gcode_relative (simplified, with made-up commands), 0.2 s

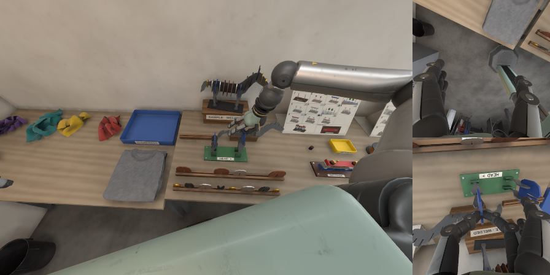R 480 -323 226, 14 9 -99, 31 94 13, 0, tips 0 -8 144, 23 78 145, 0 8 146, -23 78 145. L 340 445 460, 0 0 -100, 0 -100 0, 126, tips 0 76 145, 23 -74 147, 0 -74 147, -23 -74 147. Base. Head -16 53. Camera 125 -20 753, 57 -17 -80, -28 -96 0

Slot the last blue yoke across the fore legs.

T1 G91 G1 X0.9 Y0.3 Z-5.3
